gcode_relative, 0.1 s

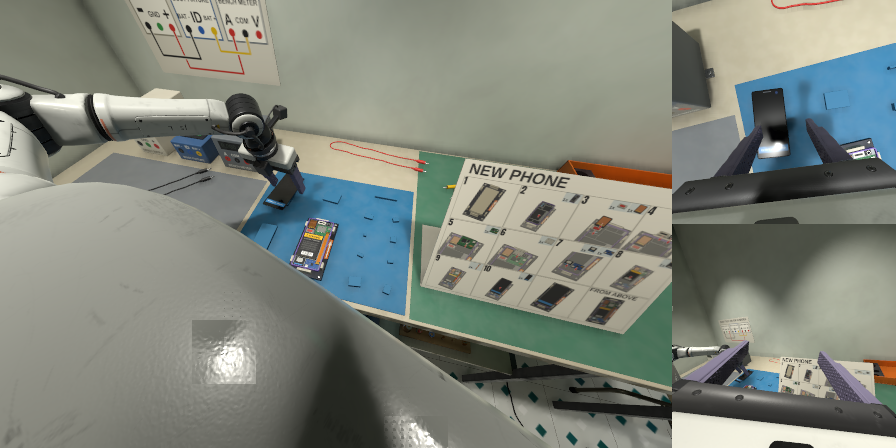R 314 -279 470, 69 72 -7, 67 -67 -31, 128. L 447 440 60, 30 8 -95, 25 -97 0, 80. Base. Head 35 53. Camera 130 42 524, 49 34 -80, 58 -82 0

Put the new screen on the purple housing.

T2 G91 G1 X2.5 Y8.0 Z-4.3 A0.0 B-0.7 C-0.2 S80.4
